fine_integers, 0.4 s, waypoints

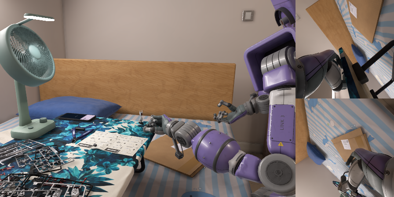R 483 52 246, 63 73 25, 29 7 -95, 23, tips 17 21 107, 17 73 108, 6 43 74, -10 40 66. L 500 440 231, 76 64 -9, -65 76 -2, 9, tips 17 -30 106, 18 -63 107, 6 -44 73, -10 -40 64. Camera -267 903 563, 82 -51 -24, -53 -85 1
48279,5213,24610,-13060,3613,-7535,2270,1670,2055,10651,1653,7309,10760,606,4340,7428,-1007,4045,6581,50000,44046,23067,-5974,15787,5116,863,1721,-2988,10641,1782,-6340,10740,644,-4361,7288,-1007,-4035,6434

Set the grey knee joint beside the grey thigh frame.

48281,5209,24607,-13063,3614,-7534,2273,1665,2050,10653,1687,7301,10752,608,4336,7405,-1008,4034,6547,49880,43944,24448,-5973,15785,5115,910,1725,-2914,10643,1780,-6299,10727,644,-4374,7424,-1008,-3989,6556
